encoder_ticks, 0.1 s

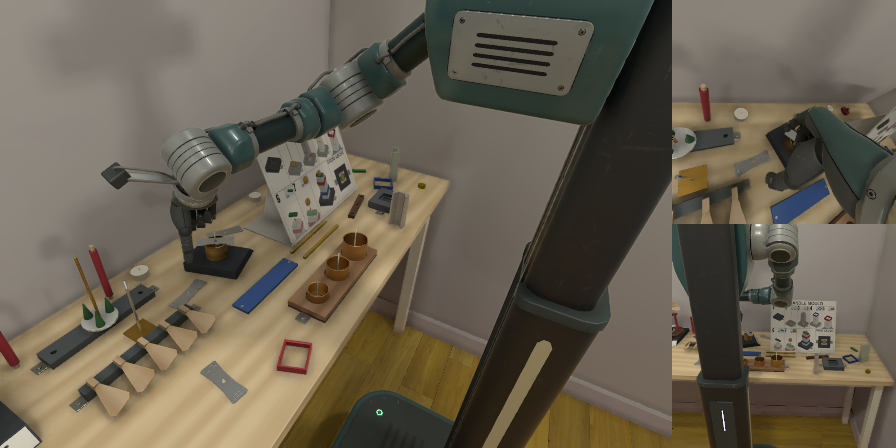R joints 46 3 -86 82 13 -98 119, 485 114 114, 5 10 -99, 78 -63 -3, 49, tips 15 3 124, 15 92 126, 7 43 75, -10 40 66, -21 39 60. Torso joints 783. Base. Camera 0 478 530, 38 -75 -55, -87 -48 5
2575,2079,1074,2978,2190,938,3404,49,15,3,124,15,92,126,7,43,75,-10,40,66,-21,39,60,783,0,0,2048

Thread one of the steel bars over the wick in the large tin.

2595,2127,1089,3024,2211,933,3356,36,16,15,107,15,85,116,7,43,75,-10,40,66,-22,39,60,783,0,0,2048
